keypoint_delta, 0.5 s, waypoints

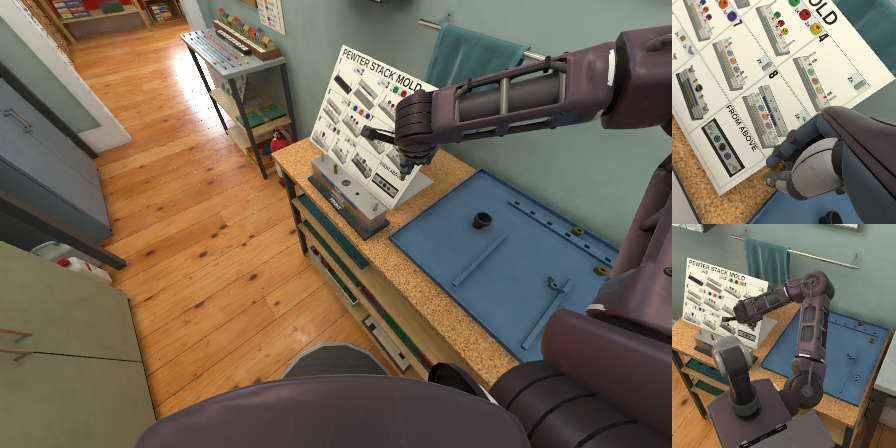R 158 351 393, 2 100 3, 51 -3 86, 1, tips 13 31 105, 21 45 106, 5 45 105, -8 35 48, -18 34 44. Base. Camera 508, 0 82 57, 100 0 0

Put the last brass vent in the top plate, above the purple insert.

R404541502503499506496499499t501509497i499495498m500496498r500499501l500500500 B500500500
